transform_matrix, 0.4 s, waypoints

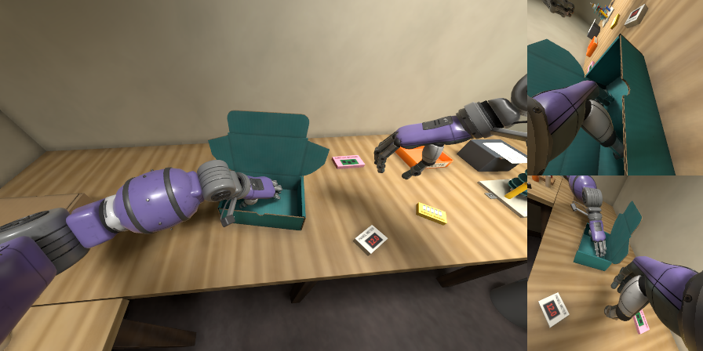R 460 -311 183, 0 0 -100, 49 87 0, 36, tips 15 22 124, 21 73 125, 4 72 125, -13 73 122. L 494 11 14, 33 8 -94, -30 95 -3, 96, tips 14 13 123, 21 -107 124, 4 -106 126, -13 -107 122. Base. Head 0 46. Camera 163 0 475, 69 0 -72, 0 -100 0
right matrix: -0.871 0.492 0.001 0.460 0.492 0.871 -0.002 -0.311 -0.002 -0.001 -1.000 0.183; gripper: 0.036; thumb: 0.015 0.022 0.124; index: 0.021 0.073 0.125; middle: 0.004 0.072 0.125; ring: -0.013 0.073 0.122
left matrix: -0.893 -0.305 0.331 0.494 -0.295 0.952 0.081 0.011 -0.340 -0.025 -0.940 0.014; gripper: 0.096; thumb: 0.014 0.013 0.123; index: 0.021 -0.107 0.124; middle: 0.004 -0.106 0.126; ring: -0.013 -0.107 0.122
base: 0.000 0.000 0.000
head: -0.001 0.804

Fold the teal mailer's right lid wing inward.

right matrix: -0.891 0.453 -0.013 0.469 0.453 0.891 0.028 -0.303 0.024 0.019 -1.000 0.176; gripper: 0.056; thumb: 0.015 0.010 0.124; index: 0.021 0.084 0.125; middle: 0.004 0.084 0.125; ring: -0.013 0.085 0.122
left matrix: -0.891 -0.312 0.330 0.494 -0.301 0.950 0.084 0.011 -0.339 -0.024 -0.940 0.009; thumb: 0.019 0.011 0.124; index: 0.021 -0.108 0.124; middle: 0.004 -0.107 0.126; ring: -0.012 -0.106 0.122
head: 0.000 0.804
